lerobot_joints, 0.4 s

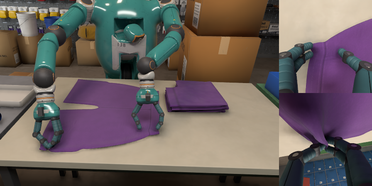R joints 74 40 -72 32 88 -44 -71, 719 -349 21, 50 4 -86, 17 98 14, 0, tips 0 -8 142, 12 6 144, -12 5 144. L joints 84 13 -77 41 -117 60 -50, 666 17 33, 43 0 -90, -19 -98 -9, 55, tips 0 37 145, 12 -36 147, -12 -36 147. Torso joints 484. Base. Camera 1349 -141 533, -88 15 -46, 16 99 3
{"right_j1.pos": 73.7, "right_j2.pos": 40.2, "right_j3.pos": -71.9, "right_j4.pos": 32.3, "right_j5.pos": 87.6, "right_j6.pos": -43.6, "right_j7.pos": -71.5, "right_grip.pos": 0, "right_thumb_x.pos": 0.0, "right_thumb_y.pos": -7.7, "right_thumb_z.pos": 142.4, "right_index_x.pos": 11.5, "right_index_y.pos": 6.4, "right_index_z.pos": 144.0, "right_middle_x.pos": -11.5, "right_middle_y.pos": 5.4, "right_middle_z.pos": 143.8, "left_j1.pos": 84.4, "left_j2.pos": 13.4, "left_j3.pos": -77.1, "left_j4.pos": 41.0, "left_j5.pos": -117.0, "left_j6.pos": 59.8, "left_j7.pos": -50.0, "left_grip.pos": 44, "left_thumb_x.pos": 0.0, "left_thumb_y.pos": 36.9, "left_thumb_z.pos": 145.4, "left_index_x.pos": 11.5, "left_index_y.pos": -35.5, "left_index_z.pos": 146.9, "left_middle_x.pos": -11.5, "left_middle_y.pos": -35.7, "left_middle_z.pos": 147.0, "t1.pos": 484.3, "forward.pos": 0.0, "left.pos": 0.0, "turn_left.pos": 0.0}

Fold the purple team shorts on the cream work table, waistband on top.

{"right_j1.pos": 73.7, "right_j2.pos": 40.0, "right_j3.pos": -71.9, "right_j4.pos": 31.9, "right_j5.pos": 87.7, "right_j6.pos": -43.6, "right_j7.pos": -71.7, "right_grip.pos": 0, "right_thumb_x.pos": 0.0, "right_thumb_y.pos": 15.3, "right_thumb_z.pos": 128.0, "right_index_x.pos": 11.5, "right_index_y.pos": -12.2, "right_index_z.pos": 134.8, "right_middle_x.pos": -11.5, "right_middle_y.pos": -11.6, "right_middle_z.pos": 134.6, "left_j1.pos": 84.8, "left_j2.pos": 11.8, "left_j3.pos": -76.5, "left_j4.pos": 38.3, "left_j5.pos": -116.0, "left_j6.pos": 60.0, "left_j7.pos": -51.1, "left_grip.pos": 44, "left_thumb_x.pos": 0.0, "left_thumb_y.pos": 37.2, "left_thumb_z.pos": 145.4, "left_index_x.pos": 11.5, "left_index_y.pos": -35.7, "left_index_z.pos": 146.9, "left_middle_x.pos": -11.5, "left_middle_y.pos": -36.0, "left_middle_z.pos": 146.9, "t1.pos": 484.1, "forward.pos": -0.1, "left.pos": -0.1, "turn_left.pos": 0.0}
